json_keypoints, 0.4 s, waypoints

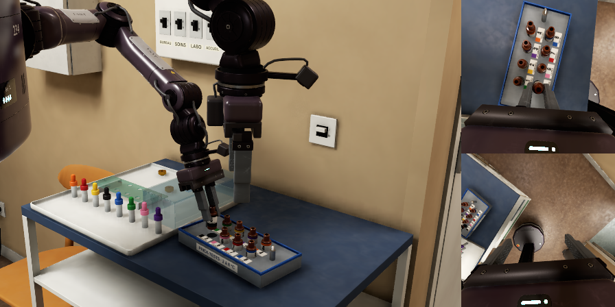R 505 -199 355, 0 0 -100, 0 -100 0, 110. L 476 257 88, 26 -24 -94, -66 -75 1, 22. Base. Camera 452 -897 620, 6 95 -31, 100 -5 2
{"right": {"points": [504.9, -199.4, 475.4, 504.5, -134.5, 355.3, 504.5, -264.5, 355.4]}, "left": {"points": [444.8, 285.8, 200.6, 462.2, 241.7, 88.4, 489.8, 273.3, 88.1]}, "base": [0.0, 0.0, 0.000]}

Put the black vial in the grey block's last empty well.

{"right": {"points": [504.8, -199.4, 475.4, 504.5, -134.4, 355.4, 504.5, -264.4, 355.4]}, "left": {"points": [444.9, 286.0, 176.5, 469.3, 250.0, 64.3, 482.7, 265.0, 64.2]}, "base": [0.1, -0.4, -0.001]}
